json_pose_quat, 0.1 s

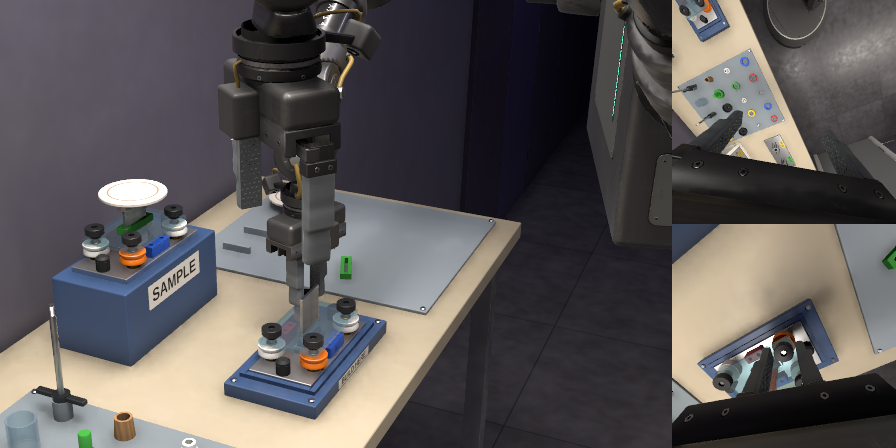R 487 -136 71, 0 0 -100, -53 -85 0, 32. L 420 360 400, 0 0 -100, -61 79 0, 110. Camera 267 1093 728, 13 -90 -41, -99 -15 1
{"right": {"position": [0.487, -0.136, 0.071], "rotation": [0.001, 0.961, -0.276, -0.001], "gripper": 0.032}, "left": {"position": [0.420, 0.360, 0.400], "rotation": [0.000, 0.323, -0.946, 0.002], "gripper": 0.110}}

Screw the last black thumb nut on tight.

{"right": {"rotation": [0.001, 1.000, 0.002, 0.000]}}
